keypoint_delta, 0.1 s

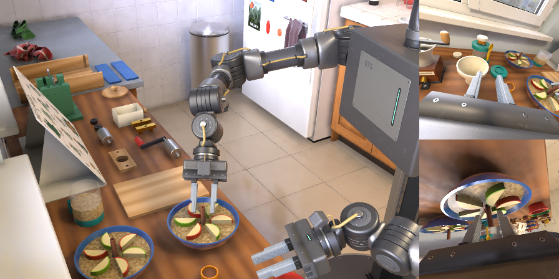R -24 739 899, -6 71 -71, 100 0 -8, 36. L 93 674 641, -93 34 -16, -17 0 99, 31. Camera 816, -1 51 86, 100 1 0

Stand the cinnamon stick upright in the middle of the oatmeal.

R501492507 L500500500
